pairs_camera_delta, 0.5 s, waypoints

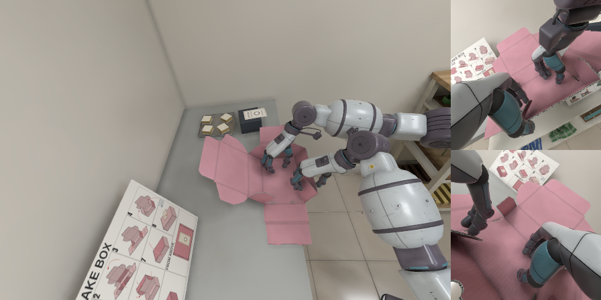R 227 72 918, 17 73 66, -95 30 -9, 37, tips 23 29 152, 30 86 154, 6 86 153. L 308 123 783, 12 66 74, 99 -3 -14, 45, tips 21 -25 154, 30 -90 154, 6 -91 155. Base. Camera 1549, -17 -70 -69

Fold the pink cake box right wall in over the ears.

R: position x=-1 y=-8 z=-11 rotation rx=-0.4 ry=-0.2 rz=+0.7 grip=+2 thumb thumb_x=-2 thumb_y=+0 thumb_z=+1 index index_x=+0 index_y=+1 index_z=+1 middle middle_x=+0 middle_y=+3 middle_z=+1 | L: position x=-58 y=-20 z=-66 rotation rx=+1.6 ry=+3.4 rz=+10.9 grip=-1 thumb thumb_x=+1 thumb_y=+0 thumb_z=+0 index index_x=+0 index_y=+0 index_z=+0 | base forward=+0 left=+0 turn_left=+0.0
